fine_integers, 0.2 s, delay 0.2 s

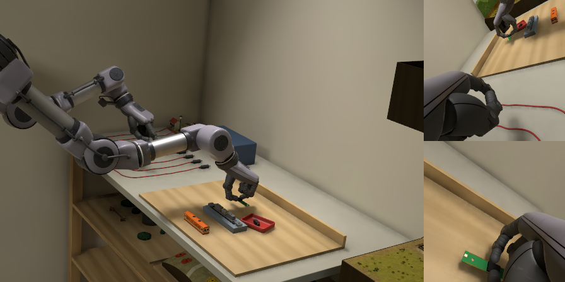R 683 -405 33, 0 0 -100, 96 -28 0, 2, tips 15 34 108, 22 57 109, 5 44 63, -12 43 56, -28 40 51. L 622 12 81, 4 -11 -99, -52 85 -12, 0, tips 33 -78 95, 26 -110 121, 5 -40 64, -11 -37 59, -27 -36 54. Base. Camera -501 -1605 769, 63 71 -32, 77 -64 9
68337,-40534,3270,-25137,-18836,15,187,1519,3355,10810,2174,5672,10946,500,4414,6305,-1178,4295,5576,-2765,3969,5100,62240,1212,8054,-8419,30133,-1869,0,3287,-7828,9477,2648,-11044,12148,500,-3989,6428,-1121,-3732,5852,-2677,-3583,5429,0,0,0

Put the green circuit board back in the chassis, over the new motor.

66074,-41586,5494,-25221,-18730,8,0,1590,3996,10570,2074,5052,10605,500,4433,6289,-1162,4334,5567,-2746,3990,5081,62243,1212,8057,-8419,30133,-1869,0,3259,-7816,9460,2628,-10955,12112,500,-3958,6487,-1129,-3715,5930,-2672,-3586,5422,3,-4,-1
